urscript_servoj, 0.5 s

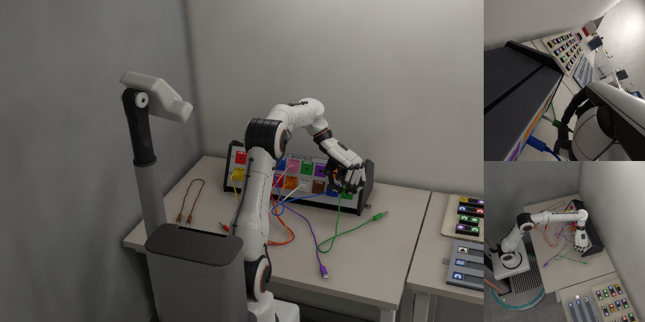R joints 0 30 82 -70 106 59, 607 -126 93, -31 1 -95, -1 -100 -1, 0, tips 25 52 155, 27 79 157, 10 64 89, -15 61 79, -31 59 72. Torso joints 363. Base. Camera -1006 -510 1178, 79 36 -50, 38 -92 -7
servoj([-0.0069, 0.5152, 1.4259, -1.2228, 1.8559, 1.0289])
rq_move(255)
set_thumb([0.025, 0.052, 0.155])
set_index([0.027, 0.079, 0.157])
set_middle([0.010, 0.064, 0.089])
set_ring([-0.015, 0.061, 0.079])
set_little([-0.031, 0.059, 0.072])
set_torso([0.363])
set_base([0.000, 0.000, 0.0000])

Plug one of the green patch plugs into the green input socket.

servoj([-0.0068, 0.5269, 1.4126, -1.2224, 1.8560, 1.0287])
set_thumb([0.026, 0.066, 0.148])
set_index([0.029, 0.064, 0.148])
set_middle([0.009, 0.064, 0.089])
set_ring([-0.015, 0.062, 0.078])
set_little([-0.030, 0.059, 0.072])
set_base([0.000, 0.000, -0.0001])
